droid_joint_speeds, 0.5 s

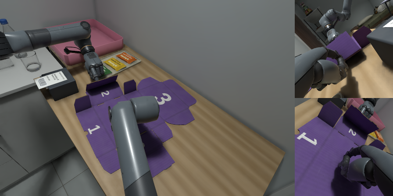R joints 34 35 -49 109 54 -64 -9, 505 11 13, 0 -1 -100, 34 94 -1, 0, tips 36 77 95, 29 110 121, 6 40 65, -13 38 59. L joints 43 51 -31 54 120 -97 -97, 560 308 26, -8 -37 -93, 14 92 -37, 0, tips 35 -77 94, 29 -101 123, 6 -40 65, -13 -37 59. Torso joints 651. Base. Camera 258 -290 551, 54 46 -70, 70 -71 8

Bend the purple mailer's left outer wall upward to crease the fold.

[0.00, 0.00, 0.00, -0.01, 0.00, 0.00, 0.00, 0.99, 0.000, 0.000, 0.000, 0.000, 0.000, 0.000, 0.000, 0.000, 0.000, 0.000, 0.000, 0.000, -0.05, 0.05, 0.02, 0.17, 0.06, 0.05, 0.10, 1.00, 0.000, 0.000, 0.000, 0.002, -0.017, -0.007, 0.000, 0.000, 0.000, 0.000, 0.000, 0.000, 0.000, 0.000, 0.000, -0.002]
